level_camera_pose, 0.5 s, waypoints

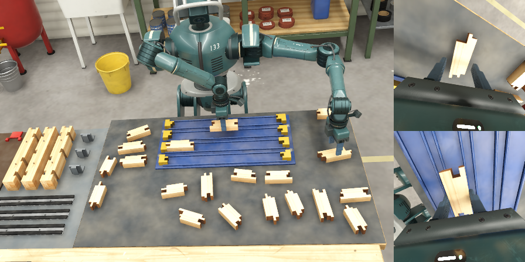R -35 1261 1385, 1 100 0, -6 0 -100, 43. L 396 1273 1210, 0 100 -1, 16 -1 -99, 59. Base. Camera 1332, -8 68 73, 99 12 0
R491815596501600500494500400043 L599818553500600499516499401059 B500500500

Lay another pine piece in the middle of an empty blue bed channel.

R491821596501600500494500400034 L600821552500600499515499401059
